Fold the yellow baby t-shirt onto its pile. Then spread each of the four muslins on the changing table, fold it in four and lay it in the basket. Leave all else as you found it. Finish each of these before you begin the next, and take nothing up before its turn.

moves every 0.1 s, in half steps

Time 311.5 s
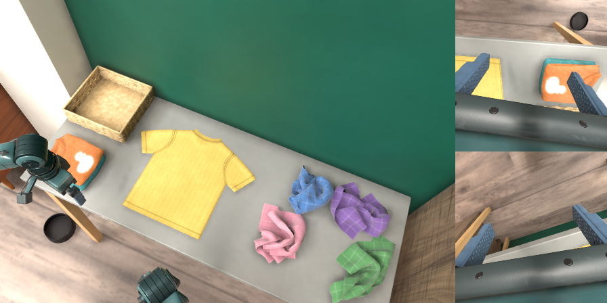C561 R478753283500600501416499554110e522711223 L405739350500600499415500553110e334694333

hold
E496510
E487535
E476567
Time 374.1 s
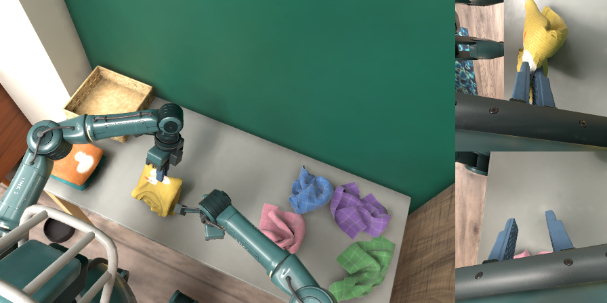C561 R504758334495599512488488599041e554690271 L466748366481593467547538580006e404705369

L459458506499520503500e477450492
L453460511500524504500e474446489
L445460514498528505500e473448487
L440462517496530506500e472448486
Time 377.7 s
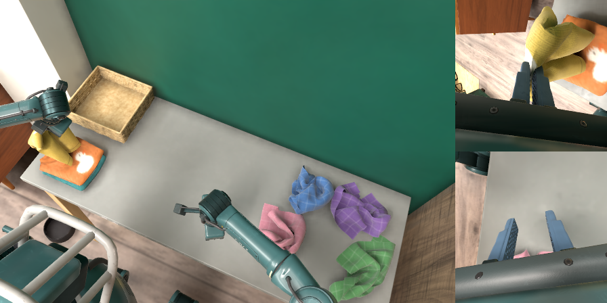C561 R504758334495599512488488599041e554690271 L380735398449583522576556468005e341686353

hold
hold
hold
hold
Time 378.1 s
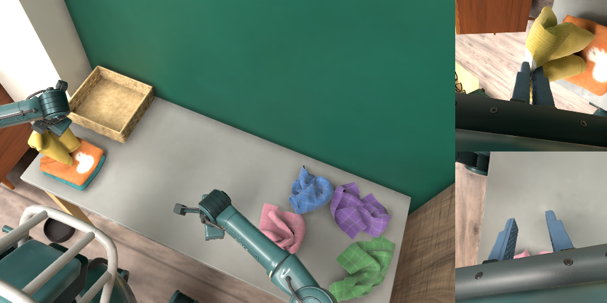C561 R504758334495599512488488599041e554690271 L380735398449583522576556468005e341686353

hold
hold
hold
hold
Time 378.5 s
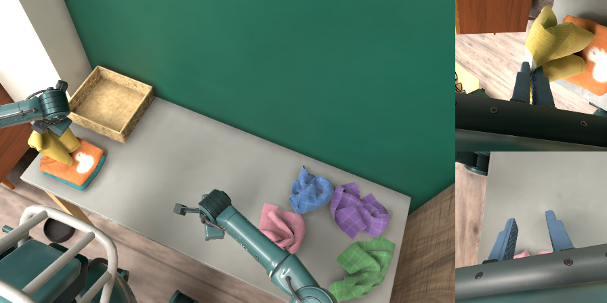C561 R504758334495599512488488599041e554690271 L380735398449583522576556468005e341686353

hold
hold
hold
hold
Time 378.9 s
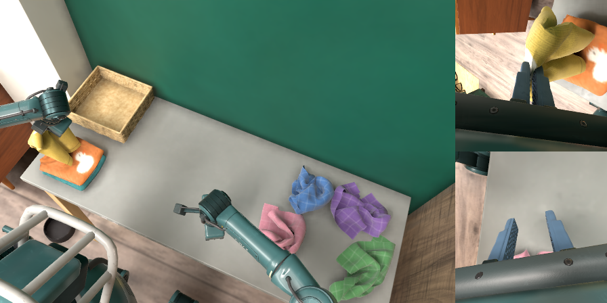C561 R504758334495599512488488599041e554690271 L380735398449583522576556468005e341686353

hold
hold
L483488505502500506500
L464478508504500509500
L461478510503500507500
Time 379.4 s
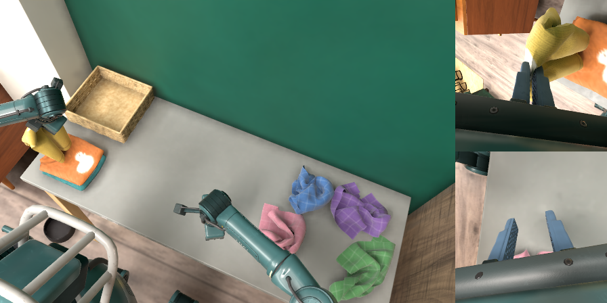C561 R504758334495599512488488599041e554690271 L375732399445580523574559469005e339686352

L463484511503500507500
L466492512503500507500
L466498512502500506500
L466500512502500504500
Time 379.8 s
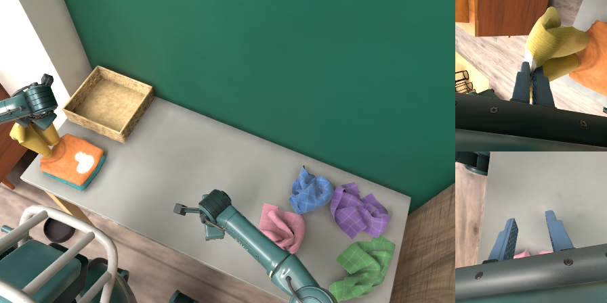C561 R504758334495599512488488599041e554690271 L367731401442578525572563470005e335688350

L468502511502500504500e485504489
L472504510502500504500
L476504510
L485504506
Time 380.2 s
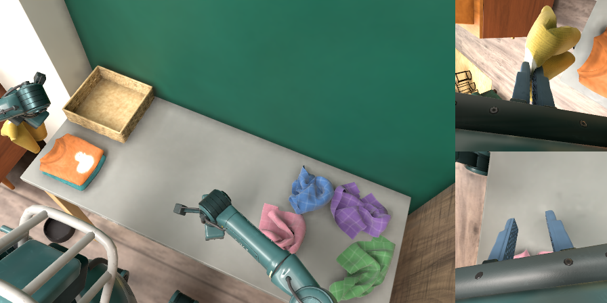C561 R504758334495599512488488599041e554690271 L362732404441577525571564471005e332690348

hold
hold
hold
hold
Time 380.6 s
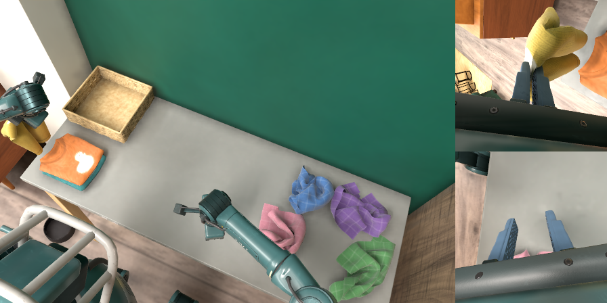C561 R504758334495599512488488599041e554690271 L361732404441577525571564471005e331690348

hold
hold
hold
hold
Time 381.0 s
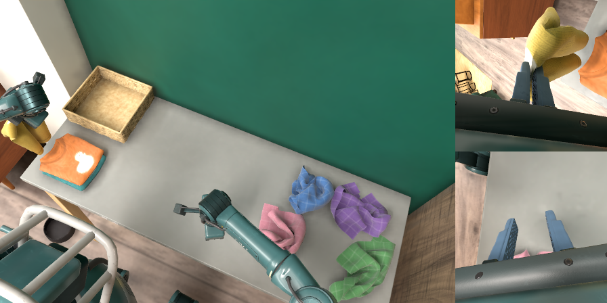C561 R504758334495599512488488599041e554690271 L361732404441577525571564470005e331690348

hold
hold
hold
hold
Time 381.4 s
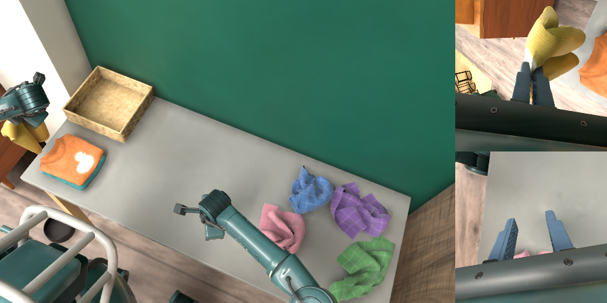C561 R504758334495599512488488599041e554690271 L361732404441577525571564470005e331690348

hold
hold
hold
hold
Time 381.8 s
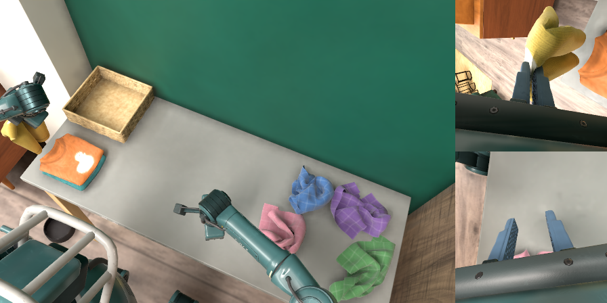C561 R504758334495599512488488599041e554690271 L361732404441577525571564470005e331690348

hold
L508504494
L520508490
L525510487
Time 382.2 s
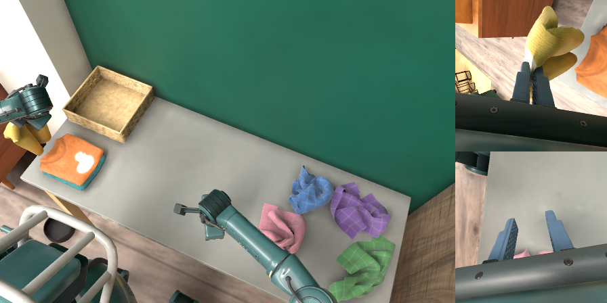C561 R504758334495599512488488599041e554690271 L364733402441577525571564471005e332690349

L525512487
L527514487
L529512488
L529512488
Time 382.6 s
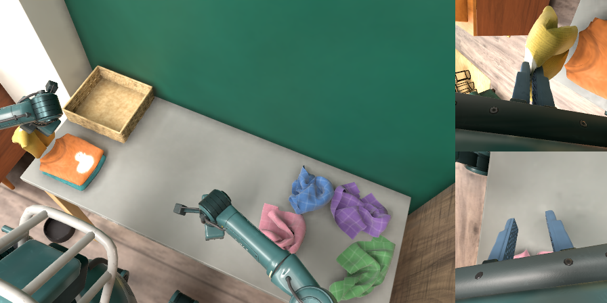C561 R504758334495599512488488599041e554690271 L370736399441577525571564471005e336689351

L531514487
L531516487
L531516487
L531518487e526490511
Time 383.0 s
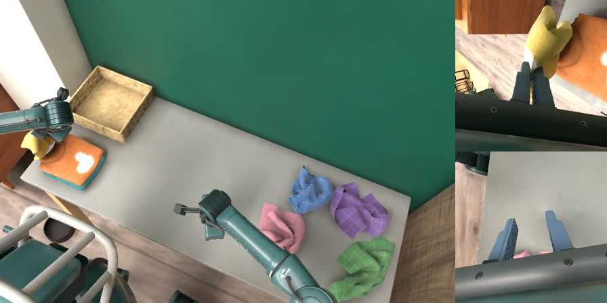C561 R504758334495599512488488599041e554690271 L377739396441577525571564471005e340688354

L531520487
L531522487
L534524488
L534526488
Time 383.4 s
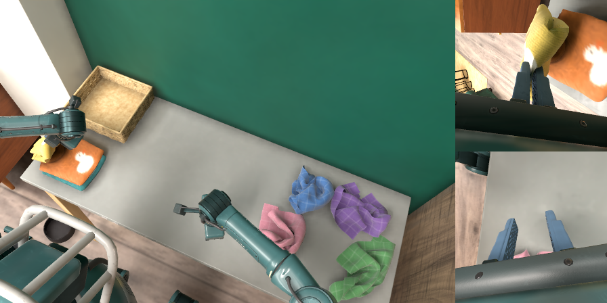C561 R504758334495599512488488599041e554690271 L384744394441576525571564471005e346686357

L533528486
L531530487
L530528489
L528528488
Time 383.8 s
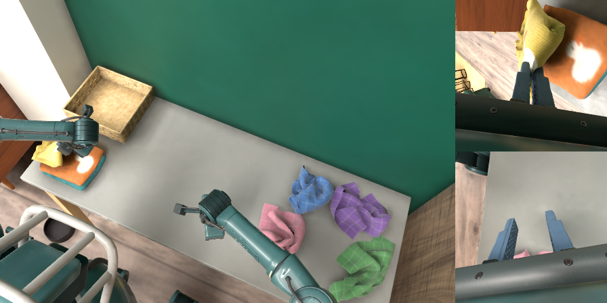C561 R504758334495599512488488599041e554690271 L391750391441576525571565471005e353687361

L526530489
L526530489e531502513
L527532491e533502512
L525532492
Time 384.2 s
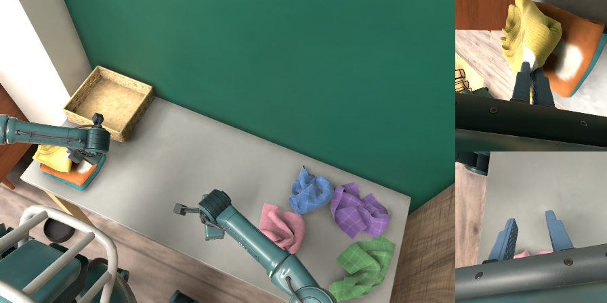C561 R504758334495599512488488599041e554690271 L396757389440576525570565471005e359688364

L523532493
L521528493
L519528494
L516528496499500498500
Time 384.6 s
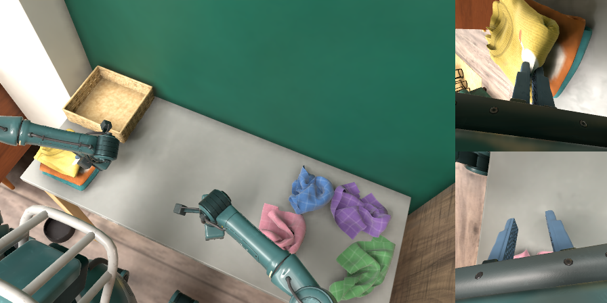C561 R504758334495599512488488599041e554690271 L401764387441576525571565471005e365691366

L513528495
L511526495499500498500
L509524496498500496500
L507524497
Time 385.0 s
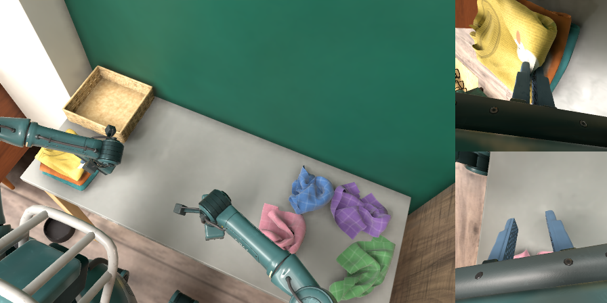C561 R504758334495599512488488599041e554690271 L403769387442578524572563470005e368693368

L506522498498500496500
L504514498
hold
hold
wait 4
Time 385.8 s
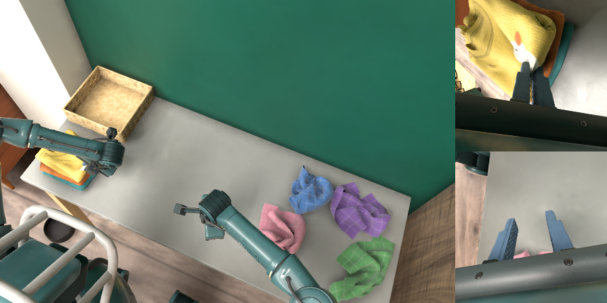C561 R504758334495599512488488599041e554690271 L404772386443579524573562470005e368695369

L506502498
L511504495
L516504496
L516504496
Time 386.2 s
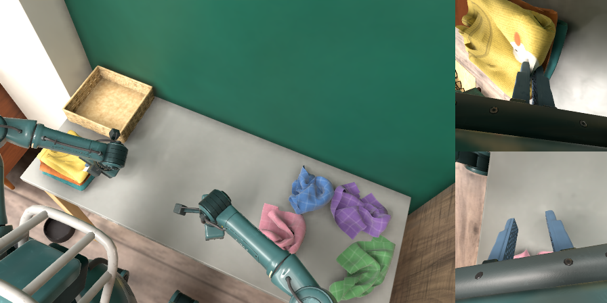C561 R504758334495599512488488599041e554690271 L406772385443578524572562470005e370695369

hold
hold
hold
L502500499499500498510
L502500499499500498505
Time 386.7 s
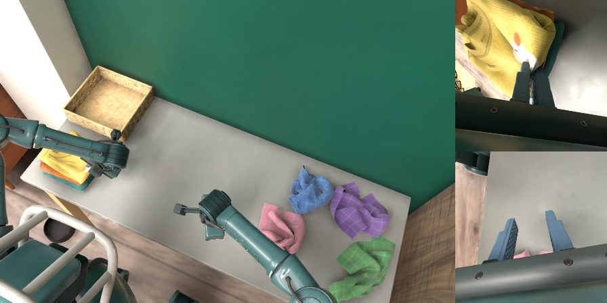C561 R504758334495599512488488599041e554690271 L407772385443579524573562470010e371696370

hold
hold
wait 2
L500500500500500500508
hold
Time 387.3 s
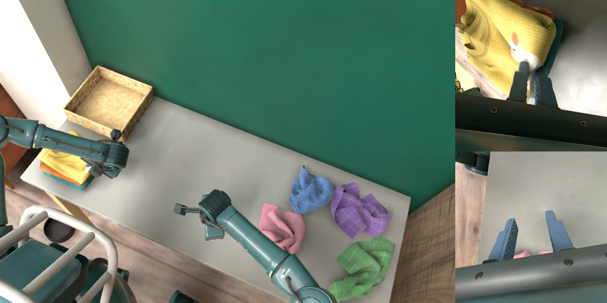C561 R504758334495599512488488599041e554690271 L407772385443579524573561470011e371696369

hold
L500498500
L500498500500500500505e506492498
L502498499
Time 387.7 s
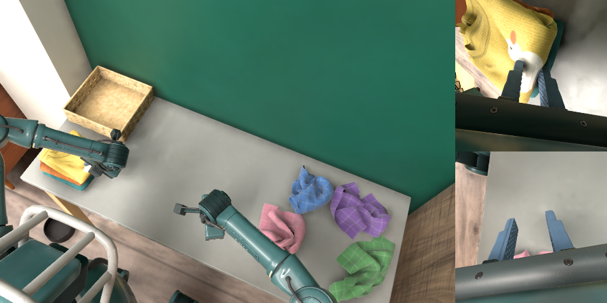C561 R504758334495599512488488599041e554690271 L407772385443579524573561470024e371695369

L504498498500500500503
L506496498
L509494496
L513490495
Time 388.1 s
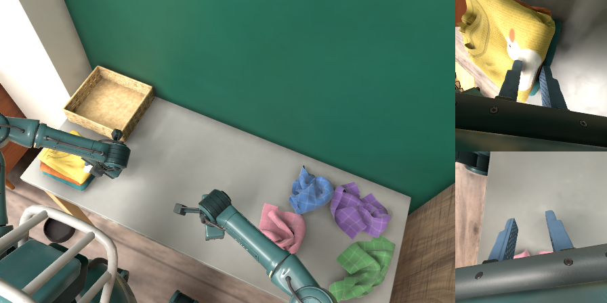C561 R504758334495599512488488599041e554690271 L408771385443579524573561470027e372694369

L518488492500500500503
L520488491
L520488490
L518488490
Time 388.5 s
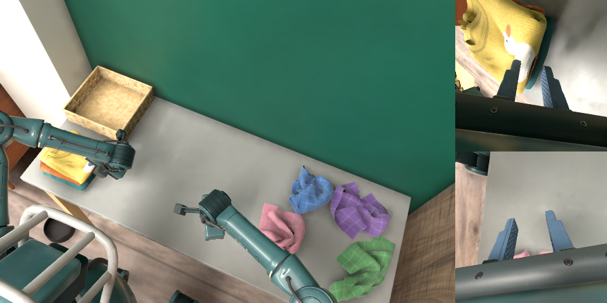C561 R504758334495599512488488599041e554690271 L412769383443579524573561470030e376693369

L520488491500498500500
L520488491501496497500
L518490492502494495500
L518490492504492494500
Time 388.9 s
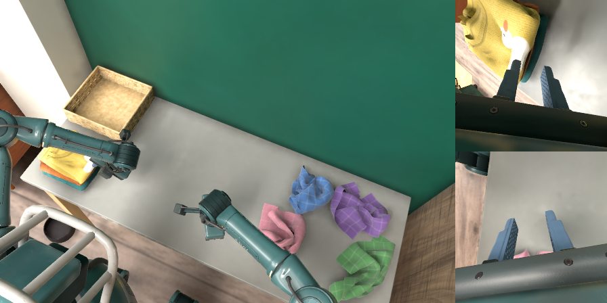C561 R504758334495599512488488599041e554690271 L416766381444580523575560473030e379692369

L520488491505490491500
L520488491506488489500
L520488490506486489500
L520488490506484489500
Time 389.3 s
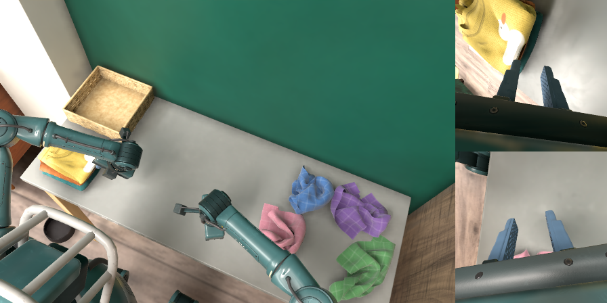C561 R504758334495599512488488599041e554690271 L421763379448583522581556482030e380691368

L520488491505482487500
L520488491507480486500e500488496
L520488490508480484500e500486494
L521488489506478484500
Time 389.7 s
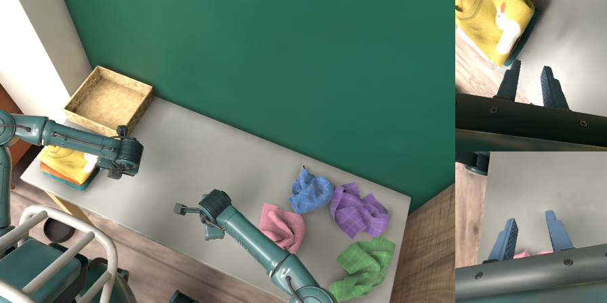C561 R504758334495599512488488599041e554690271 L425761377454587520588547497030e380689367

L521488489506474484500
L522488491507472482500
L523488488507472480500
L523486488505470481500
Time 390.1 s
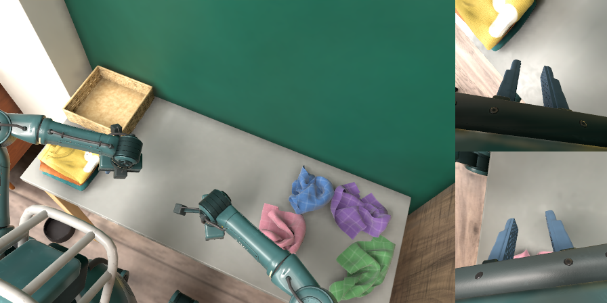C561 R504758334495599512488488599041e554690271 L430758375463591516592535518030e379688367

L520488491506472482500
L513494495504482490500
hold
hold
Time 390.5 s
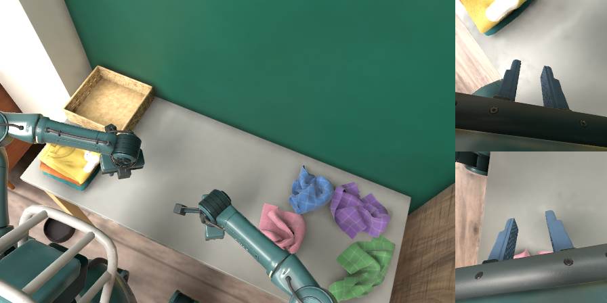C561 R504758334495599512488488599041e554690271 L433756373468594514591526532030e378687366

hold
L473490513502488495500e467494494
L449480528504476490500e433492489
L436478533505472487500e419500488
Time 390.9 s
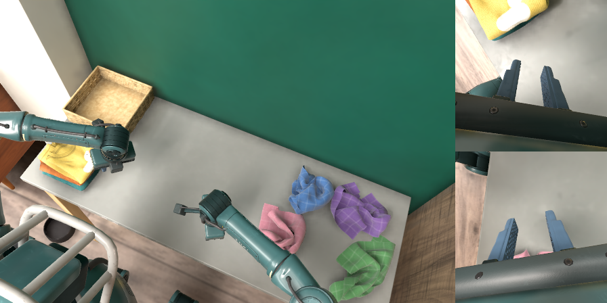C561 R504758334495599512488488599041e554690271 L426754377472595512588521543030e371686365

L438482533503474488500e423506487
L440486532502474488500e424510484
L438488533502474488500e428514483
L438490533502474488500e429518480
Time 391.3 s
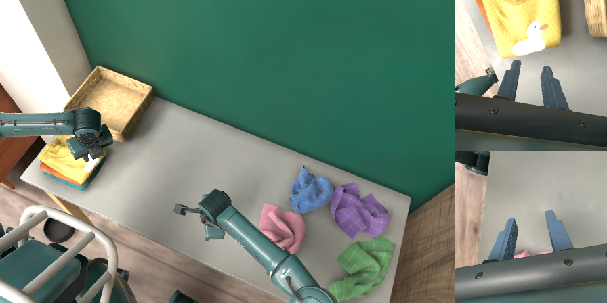C561 R504758334495599512488488599041e554690271 L412751384479597509579512560030e354688362

L440494532501474487500e432520479
L440496532501474487500
L440498532499474487500
L440500532498474486500
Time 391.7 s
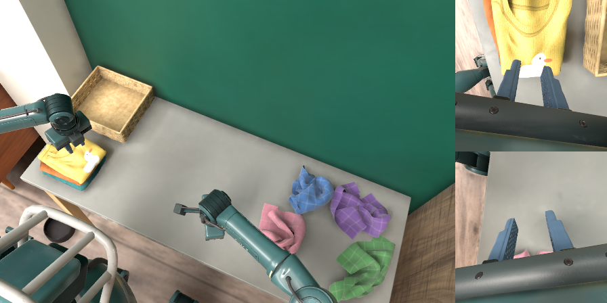C561 R504758334495599512488488599041e554690271 L399750391488599505567505574030e340694357

L440502532498476486500
L440508532496476484500
L440512532494476485500
L440516532493478483500e464526476
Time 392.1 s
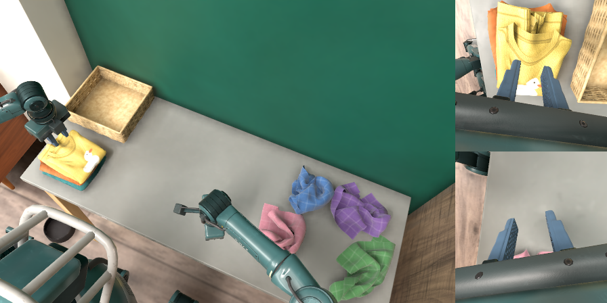C561 R504758334495599512488488599041e554690271 L386752398499600500553501585030e329702352

L440518532493478483500
L441520531492478482500
L445522530491480484500
L465514519494488492500
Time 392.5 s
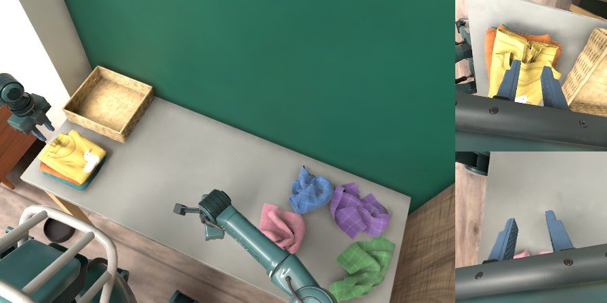C561 R504758334495599512488488599041e554690271 L374757404512599495539500592030e323707348

L488506507498496496500
R500500500
L502500499
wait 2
L502498499
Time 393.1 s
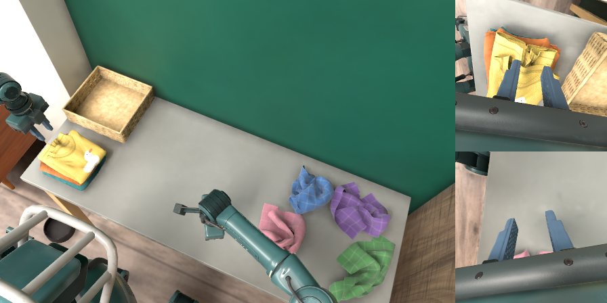C561 R504758334495599512488488599041e554690271 L373757404513599495538500592030e322708347

hold
hold
hold
L483512470502500504496
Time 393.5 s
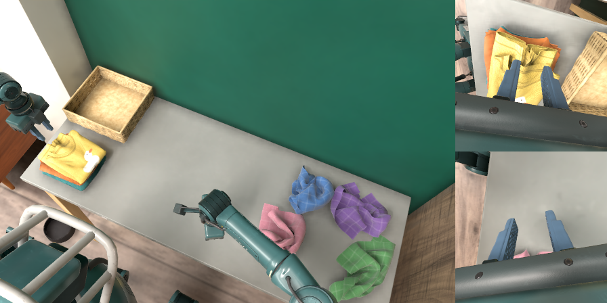C561 R504758334495599512488488599041e554690271 L373757403512599495539500592030e322708347

L467526442503500507494
L467530442503500507500
L478530459502500506500
L488530477
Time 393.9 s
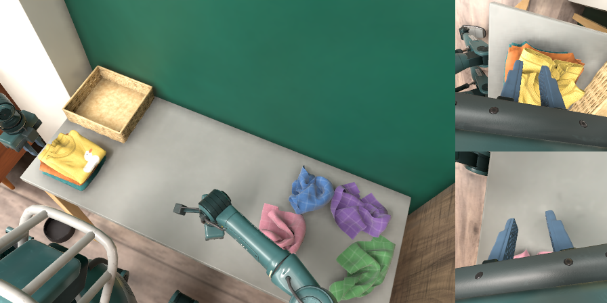C561 R504758334495599512488488599041e554690271 L368763392508600497539500592024e315716339

L494530490499500503500
L498532496
L499532498501500502500
L500532500
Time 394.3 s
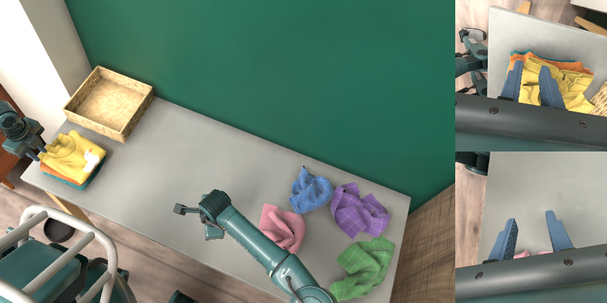C561 R504758334495599512488488599041e554690271 L367770392506600497539500592024e314718337

L500530500
L500518500
hold
hold
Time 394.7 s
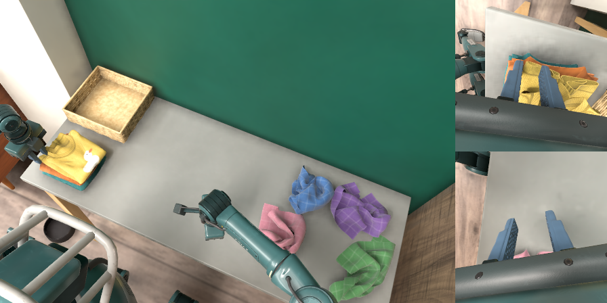C561 R504758334495599512488488599041e554690271 L367773392506600497539500592024e314718337

L500500500500500500492
L499500498500500500490
L499502498500500500491
L499502498
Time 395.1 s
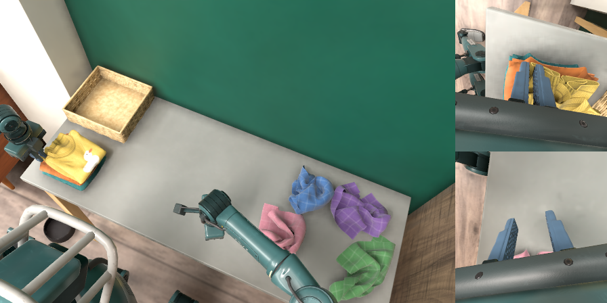C561 R504758334495599512488488599041e554690271 L367773391506600497539500592008e314719337

hold
hold
L500500500500500500497
hold
L499500498
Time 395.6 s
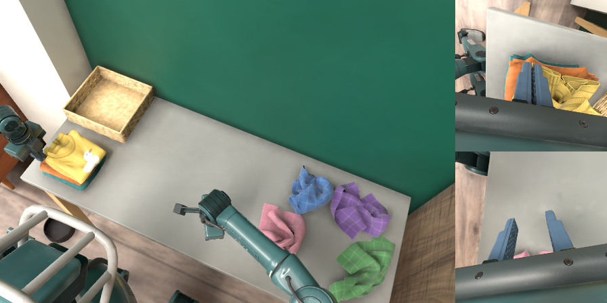C561 R504758334495599512488488599041e554690271 L367773391506600497539500592002e313719337

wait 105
L500502500
hold
hold
hold
L497498497
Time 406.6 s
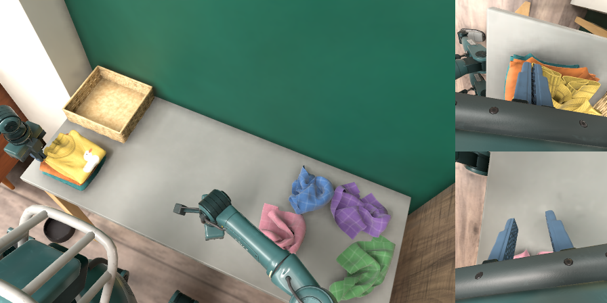C561 R504758334495599512488488599041e554690271 L367773391506600497539500592002e313719337

L496494495
L498492494
L497494493
L497498493
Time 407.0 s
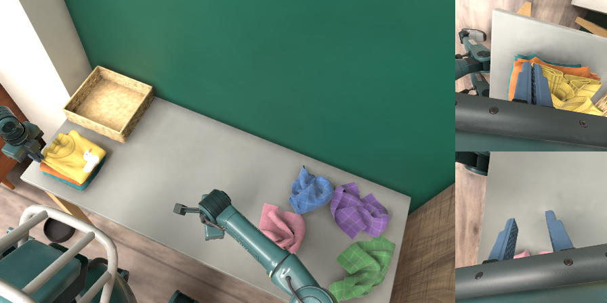C561 R504758334495599512488488599041e554690271 L366772389507600497539500592002e313720335

L497500493
L498500490
L498500490
L495500489
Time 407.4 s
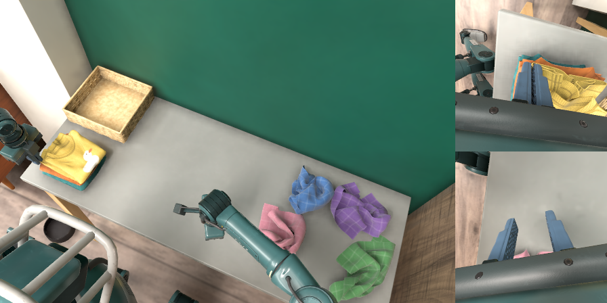C561 R504758334495599512488488599041e554690271 L365772387507600498538500592002e312721334

L495500489
L497500488
L497502488
hold
